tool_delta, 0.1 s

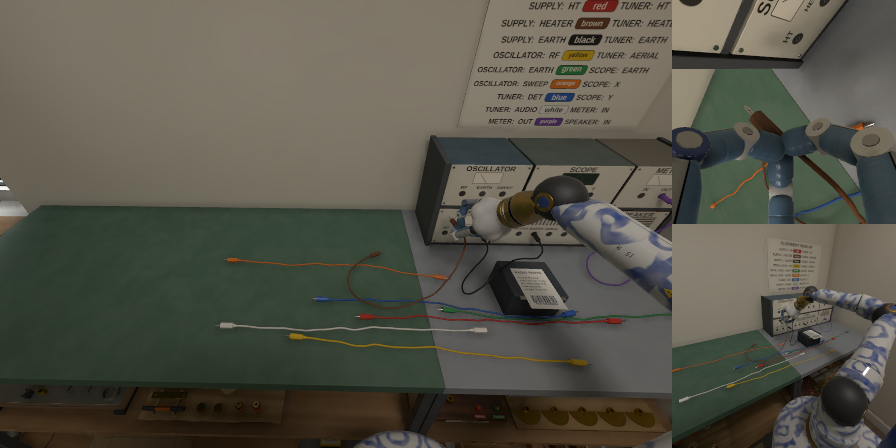R 295 466 558, -26 75 60, 6 64 -77, 0, tips 0 -8 131, 8 2 135, -8 2 135. Base. Head 1 39. Camera 621, 0 63 78, 100 0 0

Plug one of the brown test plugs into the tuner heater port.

R563500486501504506512t500513490i475489477m524489477 B500500500 E500500
